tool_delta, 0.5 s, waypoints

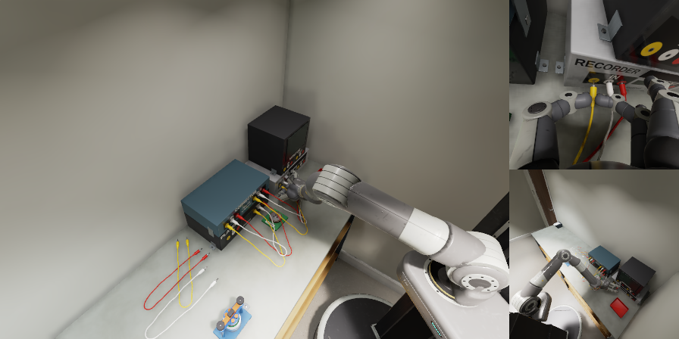R 156 973 939, -36 62 69, 67 -34 66, 4, tips 0 -16 159, 30 95 176, 0 11 161, -30 94 177. Base. Camera 1017, 0 67 75, 100 1 0

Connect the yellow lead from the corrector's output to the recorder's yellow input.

R504503504499503501496t500523482i500499500m500466472r500499500 B500500500
